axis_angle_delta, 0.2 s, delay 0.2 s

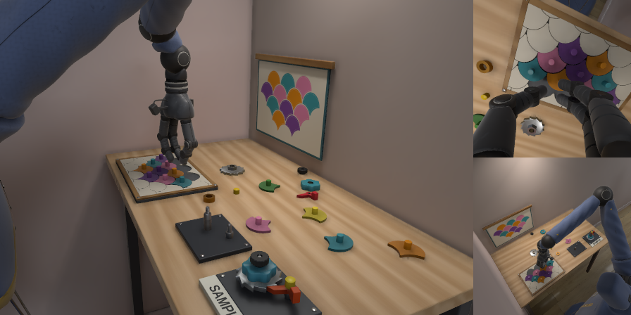R 592 42 72, 1 1 -100, -23 97 1, 17, tips 0 -20 176, 15 20 178, -15 19 178. Base. Camera 224 -878 395, 49 81 -32, 86 -51 2

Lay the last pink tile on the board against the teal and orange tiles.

position: 0.7 -7.1 1.7; rotation: 0.00 0.00 1.00 33.5; gripper: 1.9; thumb: 0.0 -0.1 0.0; index: 0.0 0.0 0.0; middle: 0.0 0.1 0.0
base: 0.0 0.0 0.0
